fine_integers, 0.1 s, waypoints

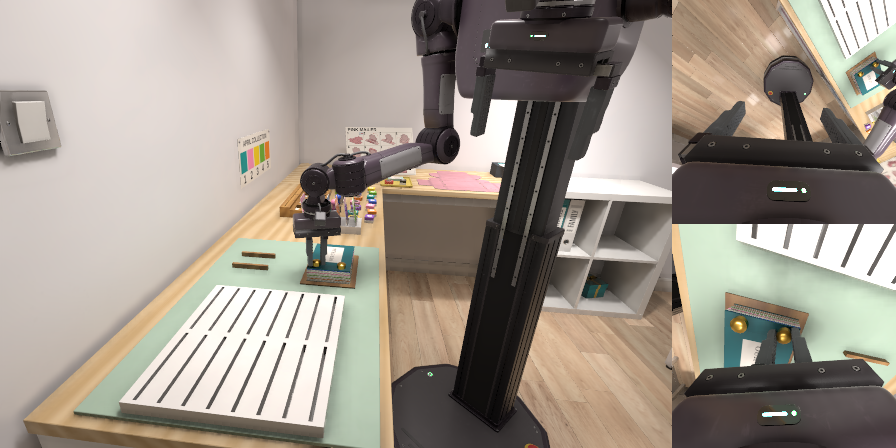R 387 -278 67, 0 0 -100, 90 -44 0, 21. L 397 162 421, -15 -10 -98, -1 -99 10, 110. Base. Camera 839 348 465, -59 -72 -36, -78 63 3
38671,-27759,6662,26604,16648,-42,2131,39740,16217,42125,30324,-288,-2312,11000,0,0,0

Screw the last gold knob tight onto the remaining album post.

38635,-27688,6623,26518,16782,14,3131,39722,16225,42129,30324,-290,-2303,11000,-35,-29,4
